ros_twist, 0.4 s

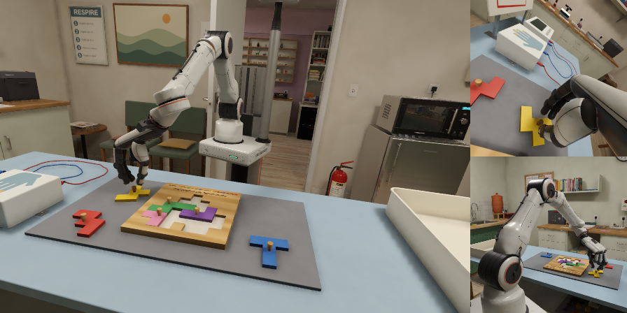R 678 12 67, 0 0 -100, 16 -99 0, 20, tips 21 46 177, 33 87 178, 9 88 178, -14 57 93, -30 55 84. Base. Camera 1149 616 404, -84 -43 -32, -48 88 7

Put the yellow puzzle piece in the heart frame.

twist: {linear: {x: 0.002, y: 0.000, z: -0.025}, angular: {x: 0.00, y: 0.00, z: 0.00}}
gripper: {position: 0.020}
thumb: {thumb_x: 0.000, thumb_y: 0.000, thumb_z: 0.000}
index: {index_x: 0.000, index_y: 0.000, index_z: 0.000}
middle: {middle_x: 0.000, middle_y: 0.000, middle_z: 0.000}
ring: {ring_x: 0.000, ring_y: 0.000, ring_z: 0.000}
little: {little_x: 0.000, little_y: 0.000, little_z: 0.000}
cmd_vel: {linear: {x: 0.000, y: 0.000}, angular: {z: 0.000}}
